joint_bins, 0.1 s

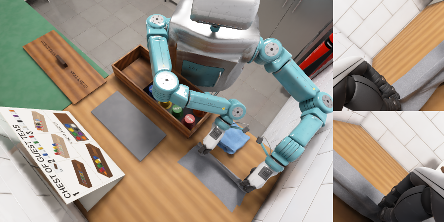R joints 105 -16 -98 80 47 -111 118, 538 86 48, 23 -13 -96, 85 -46 27, 0, tips 14 39 125, 22 51 126, 5 50 125. L joints 73 60 -55 103 67 -47 12, 632 262 50, 24 -13 -96, -85 45 -27, 0, tips 15 -37 124, 21 -49 125, 4 -46 125. Torso joints 173. Base. Camera 775 -49 844, -43 -8 -90, -25 97 3

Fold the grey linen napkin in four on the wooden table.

125 125 126 128 126 126 131 0 128 128 128 128 128 128 128 128 128 123 132 128 131 127 134 129 0 128 128 128 128 128 128 128 128 128 128 128 128 128
